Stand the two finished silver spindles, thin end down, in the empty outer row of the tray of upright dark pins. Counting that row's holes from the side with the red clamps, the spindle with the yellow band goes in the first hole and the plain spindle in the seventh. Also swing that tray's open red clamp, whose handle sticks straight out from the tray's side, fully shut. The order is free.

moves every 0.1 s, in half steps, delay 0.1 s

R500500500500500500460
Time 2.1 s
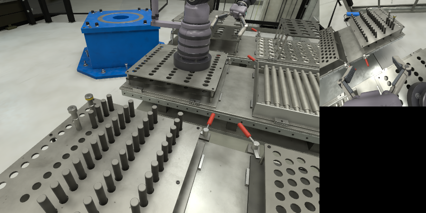C538 R556551423446565447424488564092

R499506488502502496460
R502516470506504492460
R504532448512504486460
R505550433514502480460
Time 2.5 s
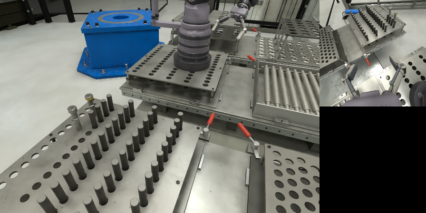C538 R556555417448571451425490565074

R504566430515496479460
R504578435514490480460
R504586444513486484460
R503592450512484486460
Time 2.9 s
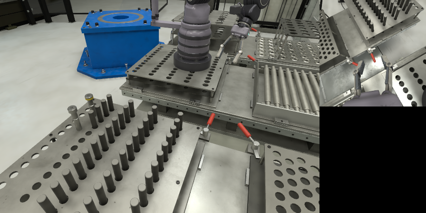C538 R557571402462582457420494560037

R504594457509480487463
R503596463506480487500
R504596470505482489500
R504596475506484492500
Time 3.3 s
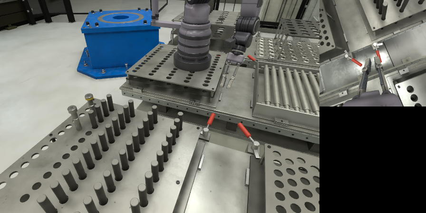C538 R557593394475587458412498548001

R502594479503486495500
R501594485503490495500
R501590489502494496500
R502590492501494498500
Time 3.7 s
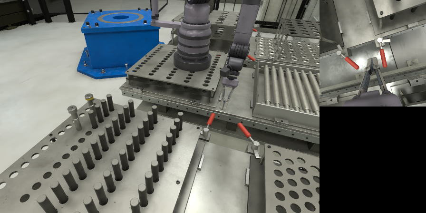C538 R558613390481589459409499541000

R502576496
R500558500
R500538500
R500520500
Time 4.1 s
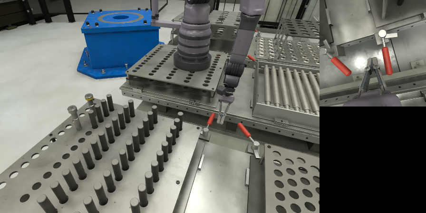C538 R558626390482589459408500539000

R500512500
R500508500
hold
hold
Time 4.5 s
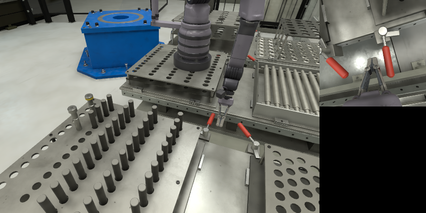C538 R558628390482589459408500539000

R497500501
R481502511501502498500
R463504520501504498500
R453502526500508500500
R445502529502514501500
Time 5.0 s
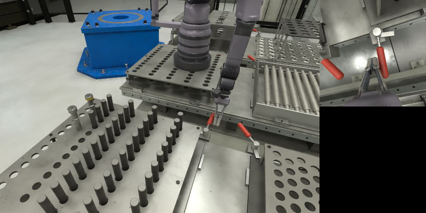C538 R552629393482590459409500541000

R438502520503516499500
R435500510500518500500
R437500497500516500500
R442500486500516500500
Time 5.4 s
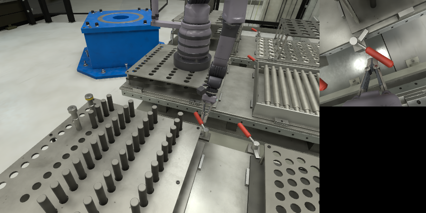C538 R539629396477590462415500552000

R455500482499512502500
R469498482499508502500
R479498485500506500500
R482498487
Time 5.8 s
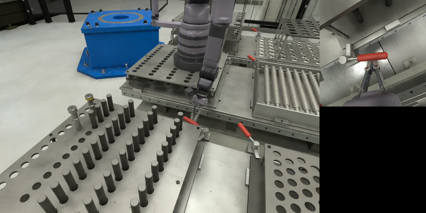C538 R530629393474590464419500559000

R489500490499502502500
hold
hold
hold
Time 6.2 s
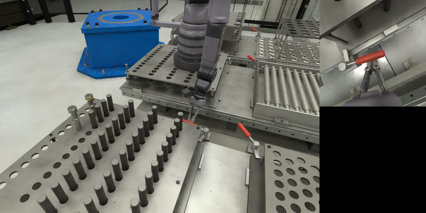C538 R529629391473590465420499560000

R504478511
R506454523498502499540
R495426522498504499540
R478408516500506500540
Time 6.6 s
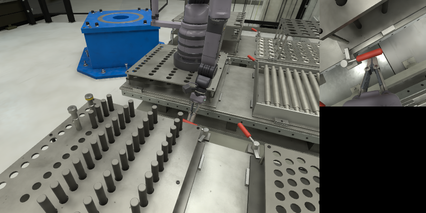C538 R529622394473589464420500561001

R466398510502506501540
R460396504502508501536
R454398502500510500500
R445404502500510500500
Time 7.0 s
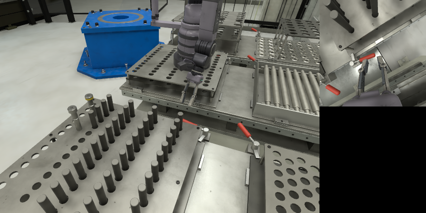C538 R521600396471589466424500565034

R432418497500514500500
R419432493499516502500
R404452490501518503500
R394468487501522503500
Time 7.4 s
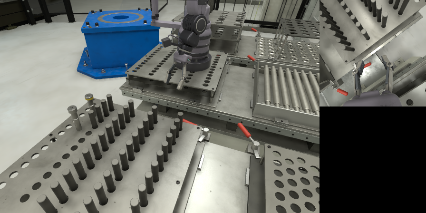C538 R505583395467589469431500573048

R393486486498522504500
R389496485498522504500
R389502485498522504500
R390500483498522504500
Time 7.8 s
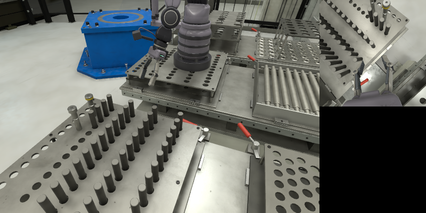C538 R482580391461588474444500583048

R389502485498522504500
R390502483498522504500
R392500484498522504500
R398500485498522504500
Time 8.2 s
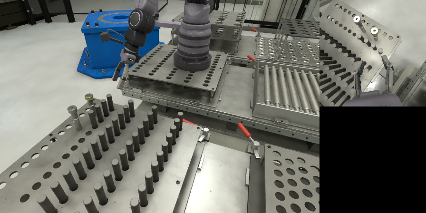C538 R457581388455587480459500591048

R419500488500516504500
R442502491499510502500
R471504495499506502500
R492508498
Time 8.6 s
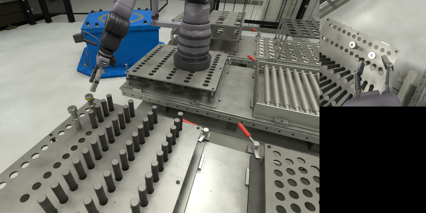C538 R441581385451586484469500595048

R500508500
R500508500
hold
hold
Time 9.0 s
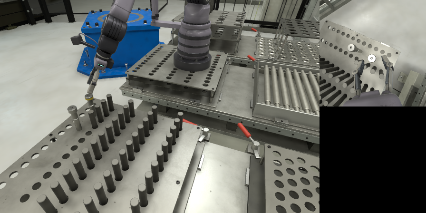C538 R441583385451586485470500595048

hold
R494514495
R488528489
R489532490
R496528496
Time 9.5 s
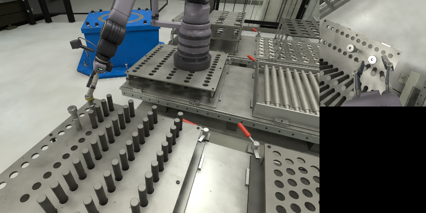C538 R439586384451586485470500595048

R499516497
hold
R500500500
R500500500500500500468
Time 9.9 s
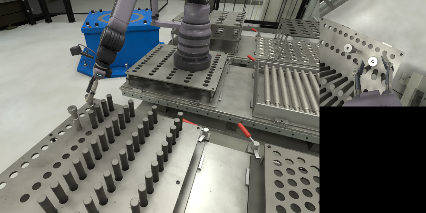C538 R439589383451586485470500595048

hold
hold
hold
hold
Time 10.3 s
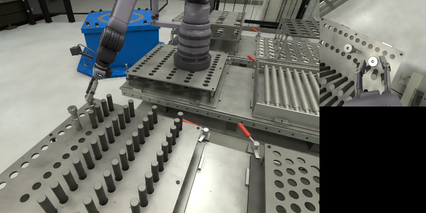C538 R439589383451586485470500595029

hold
hold
hold
hold
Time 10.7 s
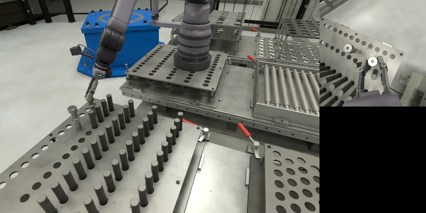C538 R439589383451586485470500595026

hold
R498486504
R498472508
R492472525500504500500
R486482545500508500500
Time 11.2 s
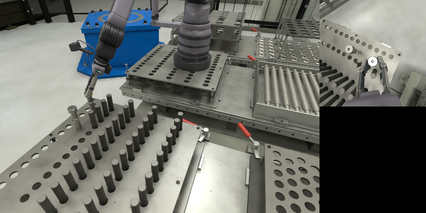C538 R438585386451586485471500596026

R482492558500510500500
R480498562500512500500
R484506550500510500500
R490510533500506500500
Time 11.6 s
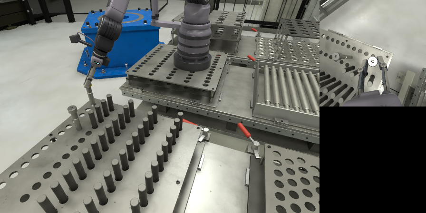C538 R434585398450586489478500598026

R496510516
R497510505
R500508500
R500506500
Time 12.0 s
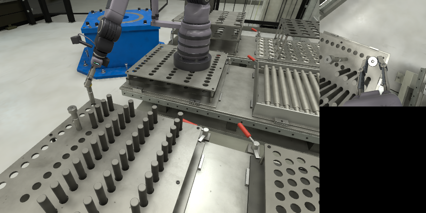C538 R434587400450586490480500598026

hold
hold
hold
R501504498
R502510496
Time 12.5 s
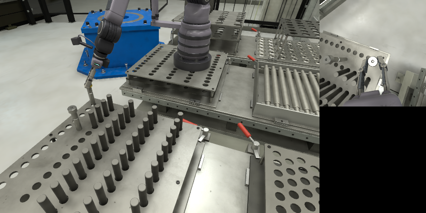C538 R434588400450586490480500598026

R502514496
R501518498
R500528500
R501540503
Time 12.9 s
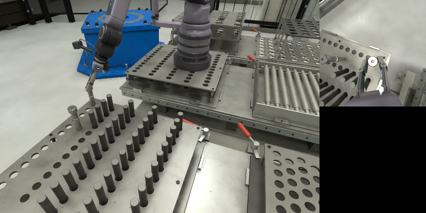C538 R434593400450586490479500598026

R499550502
R500556500
R500550500
R502542501
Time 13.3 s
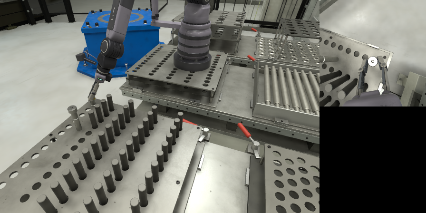C538 R434604400450586490479500598026

R500532500
R500520500
R500510500
hold
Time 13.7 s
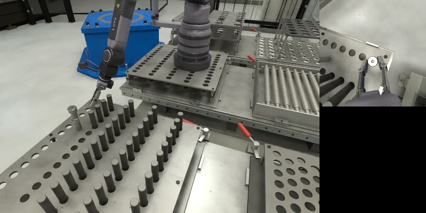C538 R434609400450586489480500598026

hold
R500502500500500500522
hold
hold
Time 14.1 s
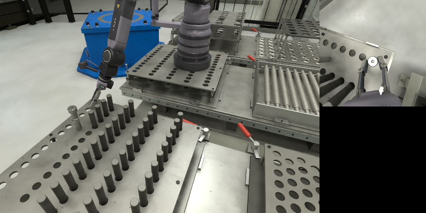C538 R434609400450586489480500598033

hold
hold
hold
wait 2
R500478500
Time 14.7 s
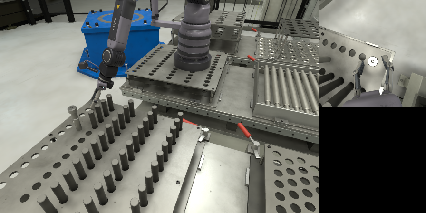C538 R434610400450586489480500598048

R500454500
R502428501
R501412498
R499406484500496504500
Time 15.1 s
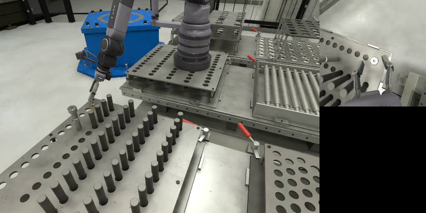C538 R434595400449586489480500598048

R501414467496490512500
R503442445494484517500
R502470429491480522500
R499488426490480524500
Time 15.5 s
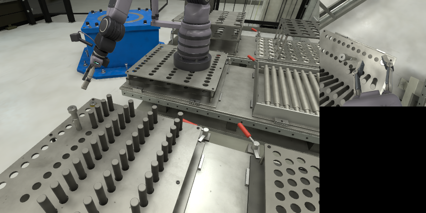C538 R434582389441578480469501595048

R502496425490480524500
R501498427490480524500
R501496431491480522500
R501496445493484519500
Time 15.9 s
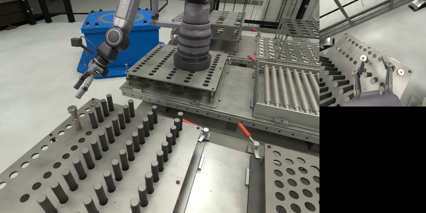C538 R435581373433565465455501589048

R501500462495490513500
R500504482497494505500
R501508494
R500510500
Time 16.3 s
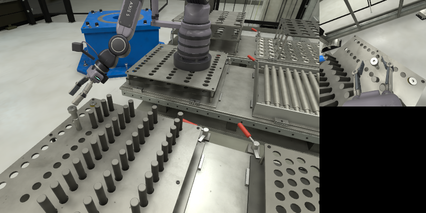C538 R435582368431561460450500587048

R500508500
hold
hold
hold
R493514496
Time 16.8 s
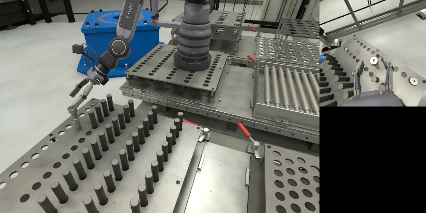C538 R435583368431561460450500587048

R486528493
R487532494
R495526497
R498514499
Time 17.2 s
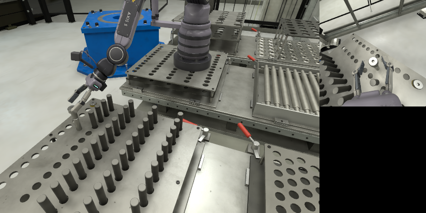C538 R433589367431561460450500587048

hold
R500500500
R500500500500500500468
hold
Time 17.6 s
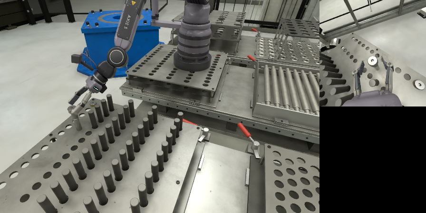C538 R433589367431561460450500587047

hold
hold
hold
hold
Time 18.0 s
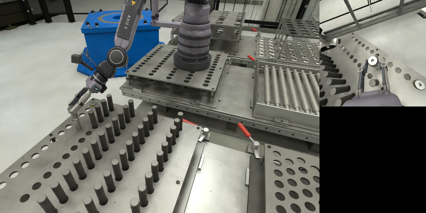C538 R433589367431561460450500587026

hold
hold
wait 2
R496484498
R491468496500498500500
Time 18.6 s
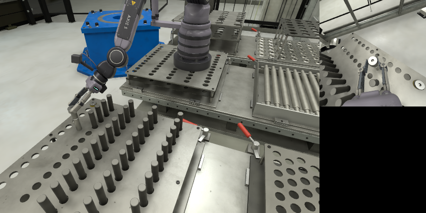C538 R433589367431561460450500587026

R478470487499492502500
R466486478499486502500
R458494472500484500500
R456498471500484500500
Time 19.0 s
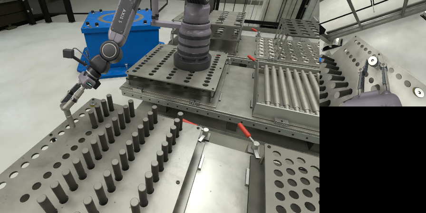C538 R427584363434560455444500583026

R456498471500486500500
R458502472500486500500
R465506476500486500500
R476510481500490500500
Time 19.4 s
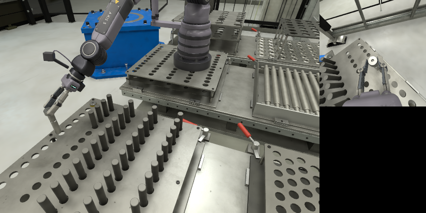C538 R418585357439561449436500576026

R486510488500494500500
R493510496
R498508499
R500508500
